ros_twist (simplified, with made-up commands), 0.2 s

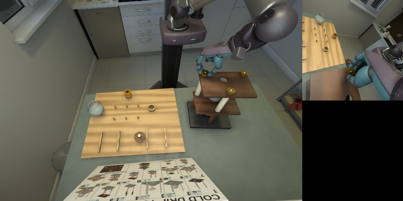R 564 23 278, 1 0 -100, -71 -71 0, 19, tips 14 29 124, 23 64 125, 6 63 125, -10 42 56, -22 42 51. Base. Camera 957 -191 662, -58 -2 -82, 5 100 -5

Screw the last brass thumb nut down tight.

twist: {linear: {x: -0.001, y: 0.000, z: 0.007}, angular: {x: -0.01, y: -0.01, z: 0.75}}
gripper: {position: 0.006}
thumb: {thumb_x: -0.015, thumb_y: -0.065, thumb_z: 0.020}
index: {index_x: 0.006, index_y: 0.039, index_z: 0.012}
middle: {middle_x: 0.000, middle_y: 0.038, middle_z: 0.014}
ring: {ring_x: 0.000, ring_y: 0.000, ring_z: 0.000}
little: {little_x: 0.000, little_y: 0.000, little_z: 0.000}
cmd_vel: {linear: {x: 0.000, y: 0.000}, angular: {z: 0.00}}
